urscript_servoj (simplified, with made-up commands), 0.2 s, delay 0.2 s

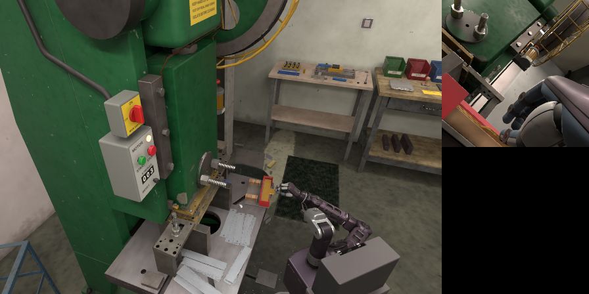R joints 42 63 -35 120 -15 3 92, 505 -120 793, 64 70 -31, 19 25 95, 6, tips 14 29 104, 20 47 105, 5 47 105, -9 36 47, -18 35 43. Torso joints 267. Base. Camera -434 581 1866, 76 -30 -57, -37 -93 0
servoj([0.7381, 1.1015, -0.6055, 2.0993, -0.2637, 0.0600, 1.6124])
rq_move(237)
set_thumb([0.014, 0.029, 0.104])
set_index([0.020, 0.047, 0.105])
set_middle([0.005, 0.047, 0.105])
set_ring([-0.009, 0.036, 0.047])
set_little([-0.018, 0.035, 0.043])
set_torso([0.267])
set_base([0.000, 0.000, 0.0000])

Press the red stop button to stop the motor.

servoj([0.7703, 1.0603, -0.5790, 2.1177, -0.2160, -0.0267, 1.6339])
rq_move(234)
set_thumb([0.013, 0.030, 0.104])
set_index([0.020, 0.049, 0.105])
set_middle([0.005, 0.049, 0.105])
set_ring([-0.009, 0.034, 0.053])
set_little([-0.018, 0.034, 0.046])
set_base([0.000, 0.000, 0.0002])
